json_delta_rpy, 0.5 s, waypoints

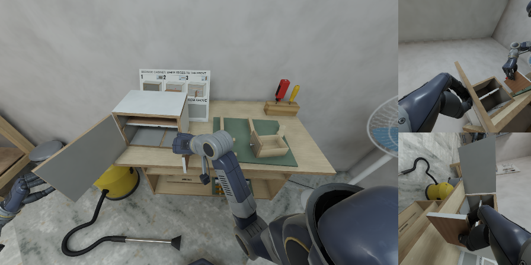R 514 -116 122, 58 -26 -77, 42 91 1, 7, tips 15 35 124, 24 56 126, 6 57 125, -10 43 56, -22 42 51. L 536 339 114, 41 -86 -29, -13 26 -96, 6, tips 20 -36 124, 21 -55 125, 4 -59 127, -12 -50 122, -28 -52 109. Base. Head -20 43. Camera 110 -27 598, 69 -25 -68, -34 -94 0

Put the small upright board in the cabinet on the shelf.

{"right": {"position": {"x": 58.6, "y": 143.3, "z": -12.7}, "rotation": {"roll": -0.5, "pitch": -0.1, "yaw": -0.3}, "grip": 0.00, "thumb": {"thumb_x": 2.1, "thumb_y": 18.4, "thumb_z": -6.5}, "index": {"index_x": -1.9, "index_y": -10.0, "index_z": -3.7}, "middle": {"middle_x": -0.4, "middle_y": -7.6, "middle_z": -3.2}, "ring": {"ring_x": -0.1, "ring_y": 0.2, "ring_z": -0.1}, "little": {"little_x": 0.3, "little_y": 0.0, "little_z": 0.0}}, "left": {"position": {"x": 1.8, "y": -0.3, "z": -1.8}, "rotation": {"roll": 0.3, "pitch": -0.2, "yaw": 0.1}, "grip": 0.00, "thumb": {"thumb_x": -5.0, "thumb_y": -9.0, "thumb_z": -3.1}, "index": {"index_x": -0.4, "index_y": 6.5, "index_z": -2.2}, "middle": {"middle_x": 0.4, "middle_y": 8.5, "middle_z": -3.8}, "ring": {"ring_x": 0.0, "ring_y": 0.1, "ring_z": 0.0}, "little": {"little_x": 0.1, "little_y": 0.0, "little_z": 0.0}}}
